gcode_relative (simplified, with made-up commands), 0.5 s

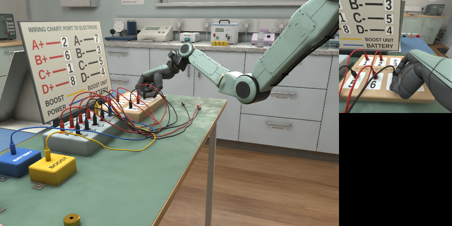R 722 -214 767, 15 53 -84, 97 -26 1, 0, tips 23 43 128, 25 68 130, 8 54 76, -14 52 67. Base. Camera 235 881 1084, 31 -90 -30, -94 -33 1

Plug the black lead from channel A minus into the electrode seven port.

G91 G1 X-0.3 Y0.4 Z-11.5 A-3.4 B0.5 C0.3 S0.5
